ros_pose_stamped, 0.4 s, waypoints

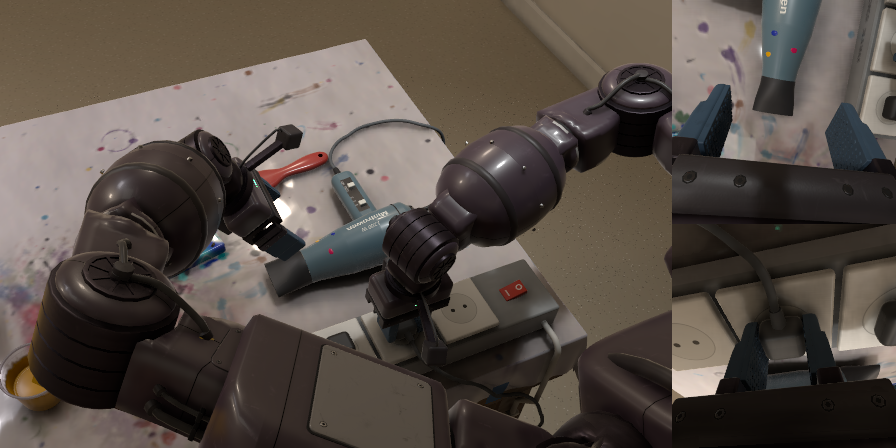R 530 165 72, 6 1 -100, 0 100 1, 33. L 695 279 147, 0 -57 -82, -100 0 0, 84. Camera 46 494 936, 59 -28 -76, -40 -92 3
right_pose: {position: {x: 0.5299, y: 0.1649, z: 0.0719}, orientation: {x: -0.002, y: 0.999, z: 0.004, w: 0.032}}
right_gripper: {position: 0.0330}
left_pose: {position: {x: 0.6950, y: 0.2786, z: 0.1472}, orientation: {x: 0.674, y: -0.677, z: 0.210, w: 0.209}}
left_gripper: {position: 0.0843}

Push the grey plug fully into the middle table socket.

right_pose: {position: {x: 0.5300, y: 0.1649, z: 0.0669}, orientation: {x: -0.003, y: 1.000, z: 0.004, w: 0.030}}
right_gripper: {position: 0.0230}
left_pose: {position: {x: 0.6947, y: 0.2787, z: 0.1467}, orientation: {x: 0.674, y: -0.677, z: 0.209, w: 0.209}}
